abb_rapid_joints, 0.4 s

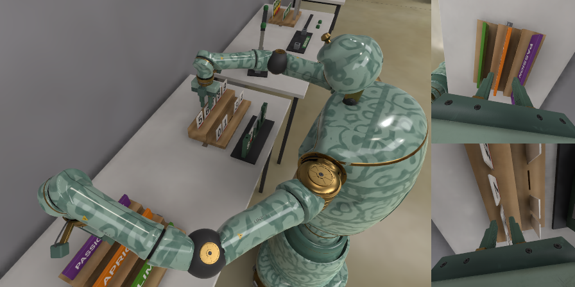R joints 101 5 -84 51 -133 117 -92, 621 -50 966, 1 0 -100, -99 -16 -1, 26. L joints 105 70 -68 61 139 -148 -32, 476 603 1063, 1 -1 -100, 99 15 1, 40. Torso joints 265. Base. Camera 89 668 1695, 38 -56 -74, -83 -55 -1
T_ROB_R: MoveAbsJ [101.3,4.5,-83.9,51.1,-132.8,116.7,-92.0], vmax, fine, tool0;
T_ROB_R: g_MoveTo 25.8;
T_ROB_L: MoveAbsJ [104.5,70.3,-67.6,61.4,139.2,-147.8,-31.9], vmax, fine, tool0;
T_ROB_L: g_MoveTo 40.1;
Set_torso [265.4];
Set_base [0.0,0.0,0.0];

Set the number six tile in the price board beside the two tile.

T_ROB_R: MoveAbsJ [101.1,4.6,-83.9,51.4,-132.8,116.5,-91.7], vmax, fine, tool0;
T_ROB_R: g_MoveTo 0.0;
Set_base [0.1,0.0,0.0];
